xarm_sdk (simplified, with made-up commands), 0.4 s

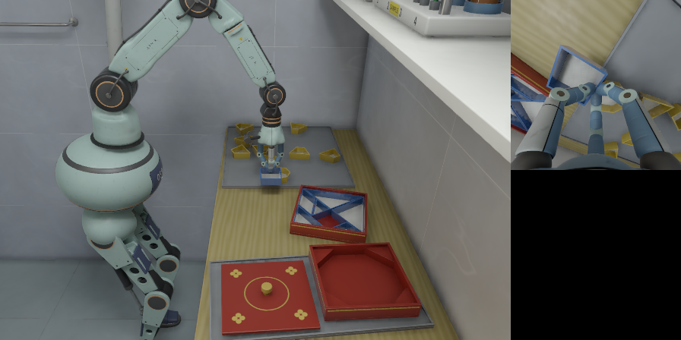R 465 -17 85, 0 -9 -100, 1 100 -9, 0, tips 0 -9 146, 5 4 146, -5 4 146. Base. Camera 392 -1236 773, 2 87 -50, 100 -1 1
arm.set_servo_cartesian([465.2, -16.6, 85.4, -174.9, 0.0, 179.5])
arm.set_gripper_position(0)
arm.move_thumb(0.0, -9.1, 146.2)
arm.move_index(5.1, 4.0, 145.9)
arm.move_middle(-5.2, 3.8, 145.6)
base.move(0.0, 0.0, 0.0)

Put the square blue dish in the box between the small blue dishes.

arm.set_servo_cartesian([533.7, -106.1, 84.2, -173.7, 0.4, 193.9])
arm.set_gripper_position(150)
arm.move_thumb(0.0, 13.6, 131.8)
arm.move_index(-21.1, -12.0, 123.3)
arm.move_middle(20.1, -12.0, 123.3)
